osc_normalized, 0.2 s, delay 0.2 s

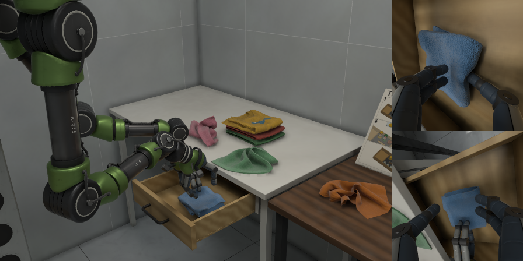R 499 -134 795, 32 -3 -95, -92 24 -32, 59, tips 0 -39 146, 12 37 147, -12 37 147. L 541 -9 709, 0 -60 -80, 0 80 -60, 32, tips 0 25 146, 12 -24 147, -12 -24 146. Base. Camera -183 -1054 1479, 54 75 -38, 80 -60 -5

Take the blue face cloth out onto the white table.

[0.008, 0.007, -0.006, 0.031, 0.036, -0.121, 0.18, 0.000, 0.014, -0.003, 0.000, -0.020, -0.003, 0.000, -0.011, -0.004, -0.001, 0.044, 0.015, 0.000, 0.000, 0.000, 0.39, 0.000, 0.006, 0.001, 0.000, -0.007, 0.000, 0.000, -0.008, 0.000, 0.000, 0.000, 0.000]
